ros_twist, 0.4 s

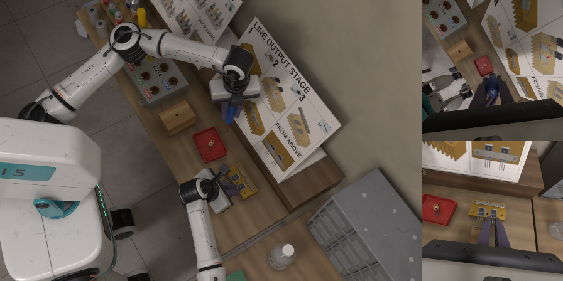R 523 2 43, 56 11 -82, 21 -98 1, 12. L 554 169 244, 0 0 -100, 99 -16 0, 27. Base. Camera 258 -380 1415, 17 38 -91, 95 -32 4

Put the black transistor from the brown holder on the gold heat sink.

right_twist: {linear: {x: 0.000, y: 0.000, z: 0.001}, angular: {x: 0.00, y: 0.00, z: 0.00}}
right_gripper: {position: 0.025}
left_twist: {linear: {x: 0.000, y: 0.000, z: 0.000}, angular: {x: 0.00, y: 0.00, z: 0.00}}
left_gripper: {position: 0.000}
cmd_vel: {linear: {x: 0.000, y: 0.000}, angular: {z: 0.000}}
